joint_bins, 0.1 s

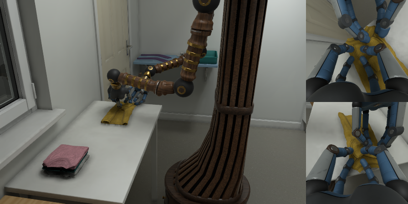R joints 92 33 -125 98 82 -42 56, 529 -39 837, 26 81 -52, 67 -54 -51, 38, tips 0 -29 179, 29 0 178, 0 29 179, -27 0 179. L joints -6 6 -3 93 35 -88 19, 603 -2 845, 7 -59 -80, -99 -14 1, 33, tips 0 27 179, 26 0 179, 0 -26 179, -26 0 179. Torso joints 509. Base. Camera 82 1592 1521, 17 -91 -38, -98 -18 -1

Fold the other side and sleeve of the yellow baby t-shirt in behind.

128 128 128 128 128 128 128 50 128 128 128 128 128 128 128 128 128 127 128 128 128 129 128 126 128 129 128 44 128 128 128 128 128 128 128 128 128 128 128 128 128 128 128 128
